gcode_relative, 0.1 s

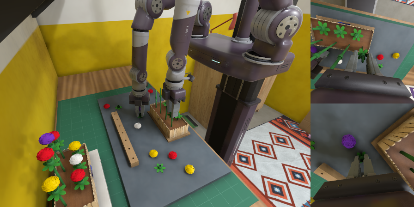R 422 -108 40, 1 0 -100, -85 52 -1, 14. L 343 74 152, -1 0 -100, 1 100 0, 28. Base. Camera 643 526 564, -36 -74 -57, -90 44 0

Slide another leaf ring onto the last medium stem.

T1 G91 G1 X-0.5 Y0.2 Z12.8 A0.0 B0.0 C-3.3 S0.3
T2 G91 G1 X0.1 Y0.3 Z14.8
